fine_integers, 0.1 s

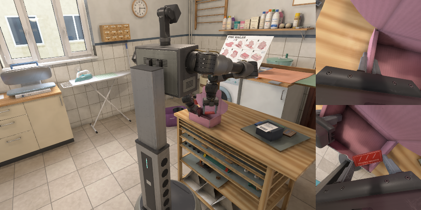R 396 -122 963, 8 6 -100, 67 -75 0, 79. L 461 43 873, 53 -8 -85, -14 -99 0, 9. Base. Camera -793 -773 1609, 64 66 -40, 70 -71 -6
39609,-12152,96258,-29028,-11071,-1475,7881,46060,4298,87317,29739,-2173,8609,890,0,0,0

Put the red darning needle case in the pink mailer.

41396,-9262,92643,-29012,-11030,-1576,6933,46085,4260,87291,29734,-2204,8668,0,2,0,3
